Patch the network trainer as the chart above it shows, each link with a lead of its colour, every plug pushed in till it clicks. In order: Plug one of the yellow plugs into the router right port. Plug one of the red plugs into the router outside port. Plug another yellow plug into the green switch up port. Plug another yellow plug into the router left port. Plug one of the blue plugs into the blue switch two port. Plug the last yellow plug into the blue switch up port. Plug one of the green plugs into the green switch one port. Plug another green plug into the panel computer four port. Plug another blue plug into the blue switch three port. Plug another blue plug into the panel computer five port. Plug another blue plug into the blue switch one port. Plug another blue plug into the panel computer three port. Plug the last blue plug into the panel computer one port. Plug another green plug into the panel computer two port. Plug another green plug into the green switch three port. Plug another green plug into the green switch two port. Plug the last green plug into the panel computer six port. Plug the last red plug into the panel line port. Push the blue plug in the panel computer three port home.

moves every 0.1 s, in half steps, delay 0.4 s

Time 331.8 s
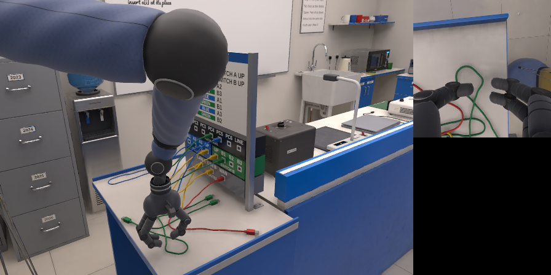C520 R459655451500600500409500458030t500473658i515526660m485526660e485507365

R493486514t500506500i500495500m500495500
R487472531
R475454546i500495500m500495500e513480542
R463442553498502499500t500501499i500499499m500499499
R452428557498506499500t500505497i500496498m500495497
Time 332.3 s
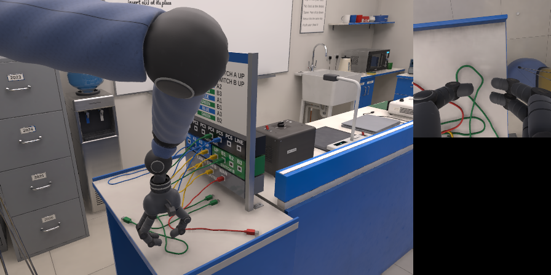C520 R459654451500600500409500458030t500473658i515526660m485525660e485507365

R442420559500508500500t500499500i500499500m500499500
R436416558499508502500t500502499i500496499m500496499
R434418559499508502500t500498501i500501501m500502501e511466577
R434426568498510499500t500499501i500501501m500501501e513466593
R435436578498510499500e509472605
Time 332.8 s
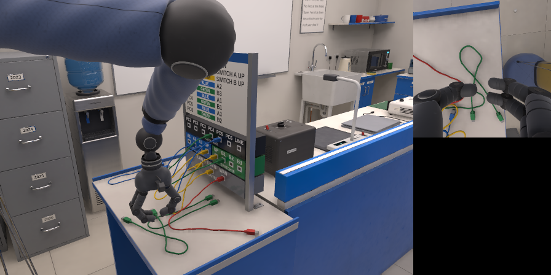C520 R451639464501600500408501460016t500481657i515519659m485519659e489502376

R442458592499510502500e503482613
R453484602499512502500
R472508609500512500500
R486532607500510500500
R498548604500510500500
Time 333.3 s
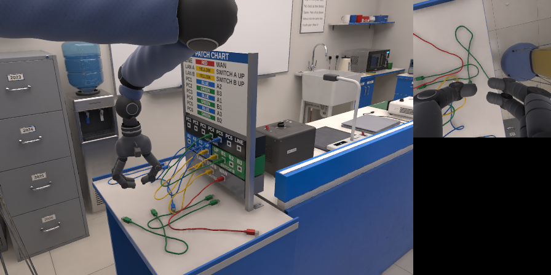C520 R434620483501600500405501468018t500479658i515519660m485519660e492494400

R506556601502512501500e480542577
R513562597503510499500e478542572
R516566595503510499500e477546566
R520568592501508498500
R526566588503508499500
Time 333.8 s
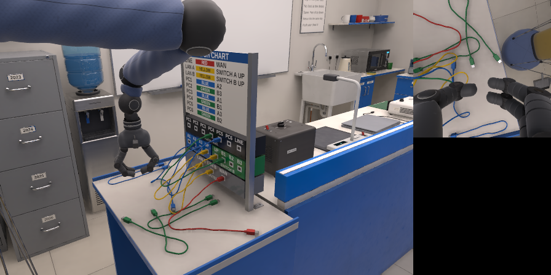C520 R430627511500600499402499478018t500479658i515520660m485519660e489499430

R525562577503506499500
R525554563
R522540546504502497500
R520528532
R514518518
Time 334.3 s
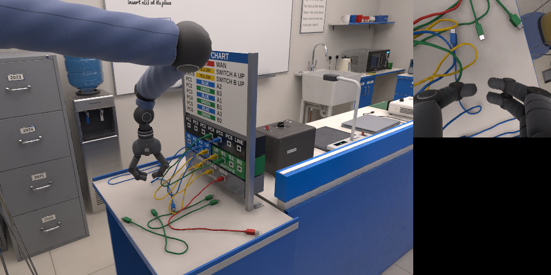C520 R435645536499600498401499487018t500479658i515520660m485519660e482510451

R507510508
hold
hold
R499498502
R499498502
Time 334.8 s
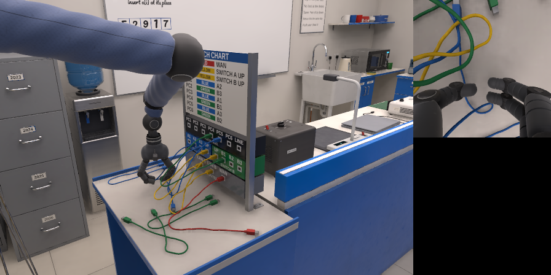C520 R440654546500600499401500488018t500479658i515520660m485519660e477517458

hold
hold
R506500505
R517502511500498500500
R525506517500496500500e495496515
R532512520500496500500e494498517
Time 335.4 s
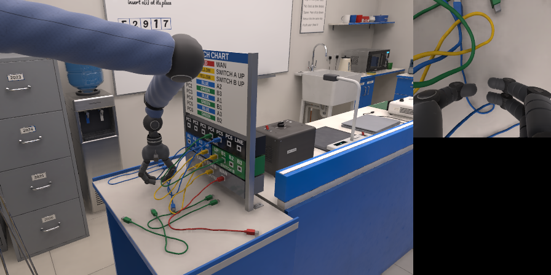C520 R440655546500600500401500488018t500479658i515520660m485519660e477518458

R532522520e490512515
R526530515500498500500e489522514
R514528509e489522513
R505524504
R499516502501500498500
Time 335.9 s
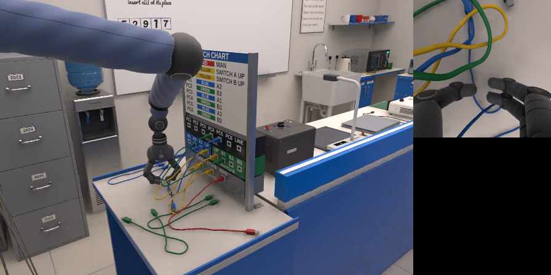C520 R446657550500600500401500486018t500479658i515520660m485519660e476517461

R500510500
hold
R497500501
hold
hold
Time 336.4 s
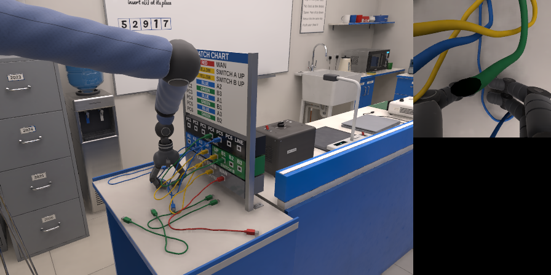C520 R450664552500600500401500485018t500479658i515520660m485519660e474521463

Rt500504500i500496500m500496500
Rt500505500i500495500m500495500
Ri500495500m500495500
Rt500503500i500495500m500495500
Rt500503500i500495500m500495500
Rt500503500i500495500m500495500
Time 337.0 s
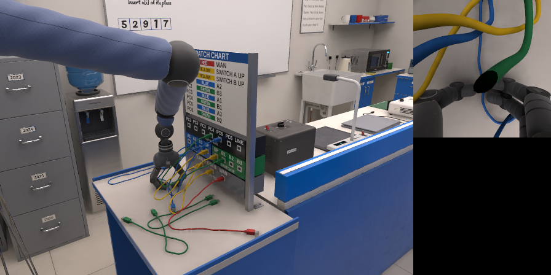C520 R450665552500600500401500485014t500481658i515518660m485517660e474522463

Rt500504500i500495500m500495500
Rt500504500i500495500m500495500
Rt500504500i500495500m500495500
R498500499t500505500i500495500m500494500
Rt500503498i500497498m500497498
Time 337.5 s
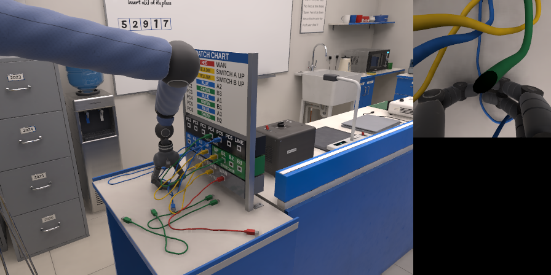C520 R450665552500600500401500485001t500486658i515510660m485510660e474522463

R498502499t500508495i500494496m500493496
Rt500512492i500490494m500489494
R497500501t500513492i500489494m500489494
R497498501
hold
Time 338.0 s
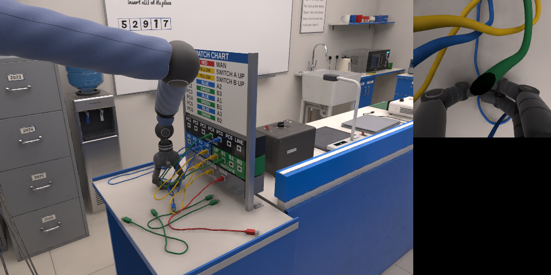C520 R450665552500600500401500485000t500488660i515507661m485507661e474522463

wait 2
R487494494
R477488489
R462480482
R449474473
R432470467500504500500
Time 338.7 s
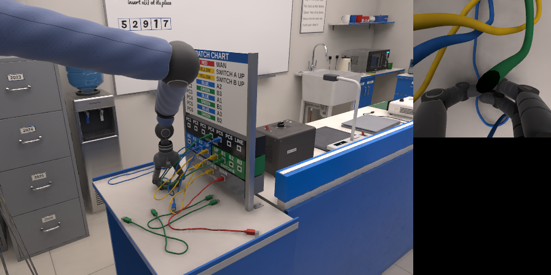C520 R450665552500600500401500485000t500489659i515506660m485505660e474522463

R417470464500508500500e504496493
R411472468498510499500
R409472471498512499500
R406478479499514502500
R407480486499514502500
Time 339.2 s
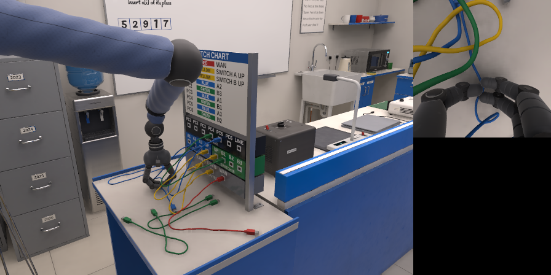C520 R439660546500600500401500486000t500489659i515506660m485505660e476521459

R405486498500512500500e476516540
R406494510498510499500e470516552
R411508528497510501500e460526559
R423522540499508502500e454536558
R445534540500504500500e459534547
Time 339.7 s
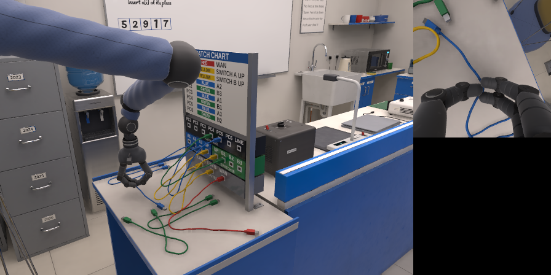C520 R415654539500600500400500498000t500489659i515506660m485505660e475523461

R469538532
R485532517
R495524506
R496512503
hold
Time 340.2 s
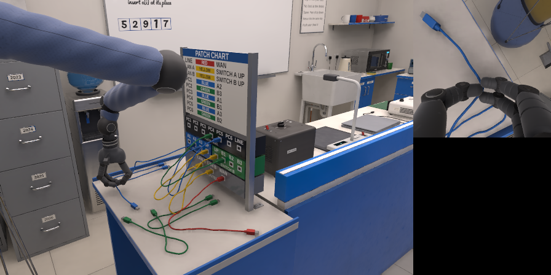C520 R395658546500600500400500506000t500489659i515506660m485505660e464529476

hold
hold
hold
hold
hold
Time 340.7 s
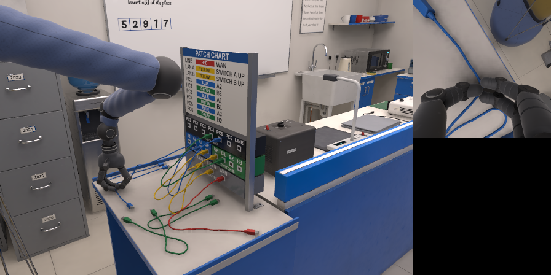C520 R393663549500600500400500505000t500489659i515506660m485505660e461533478

hold
hold
hold
hold
hold
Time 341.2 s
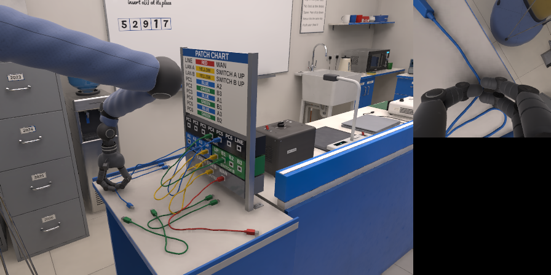C520 R393663549500600500400500505000t500489659i515506660m485505660e461533478

hold
hold
hold
hold
hold
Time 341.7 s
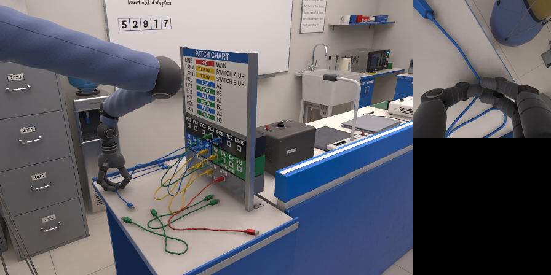C520 R393663549500600500400500505000t500489659i515506660m485505660e461533478

hold
Ri500490494
Rt500505495i500497497m500498497
Rt500493498i500510499m500511499
Rt500485500i500518500m500519500
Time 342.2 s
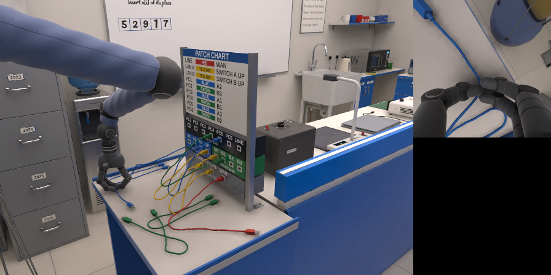C520 R393663549500600500400500505000t500489659i515506660m485505660e461533478

Rt500483502i500519501m500520502
Rt500486502i500512501
Rt500494500i500505500m500505500
Rt500500499i500501500
Rt500502500
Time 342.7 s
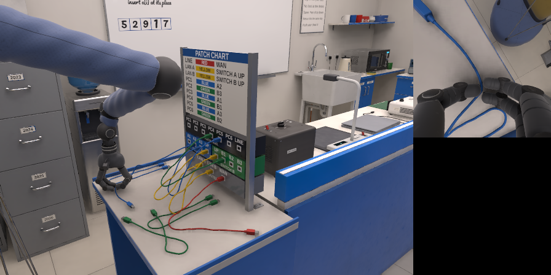C520 R393663549500600500400500505008t500483657i515514659m485514659e461533478

hold
hold
Rt500501500
hold
hold
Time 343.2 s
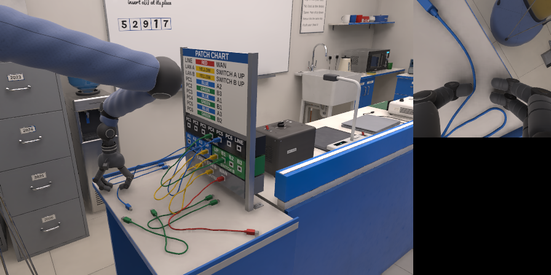C520 R393663549500600500400500505031t500472658i515526660m485526660e461533478

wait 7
R497494501
R497490501
R498482499
R498474499
R497468501
R497466501
R497474501
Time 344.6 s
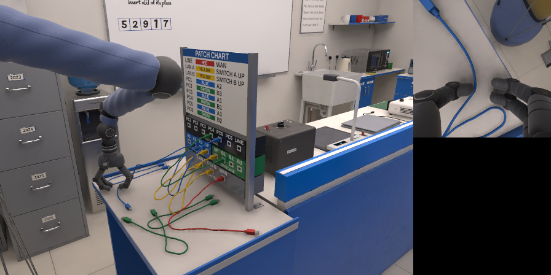C520 R393662549500600500400500505030t500473659i515526660m485526660e461533478

R497482501
hold
hold
hold
hold
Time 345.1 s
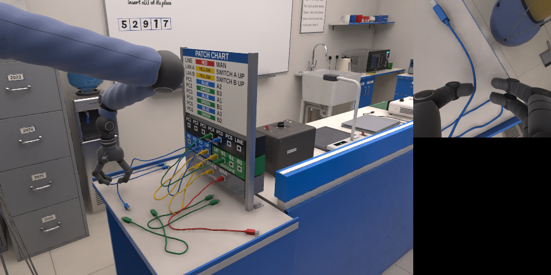C520 R393655549500600500400500505030t500473659i515526660m485526660e463529478

R496478500t500503500i500497500m500497500
R495458502t500504498i500497499m500497499e505470507
R494436508t500503500i500497500m500497500e506430523
R493420514500502500500t500503499i500497499m500497499e506410529
R494406530501508498500t500500501i500499501m500499501e499420530
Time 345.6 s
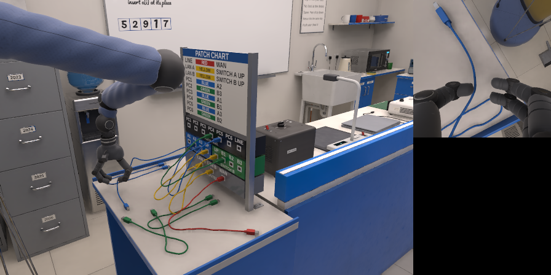C520 R393654549500600500400500505030t500473659i515526660m485526660e463528478

R500404547499514497500t500502499i500497499m500497499e490430533
R513418564501524494500t500499501i500501501m500501501e480416546
R528438578504534493500i500501500e472400553
R543464585506542492500e471420546
R556484585507546490500e475464532
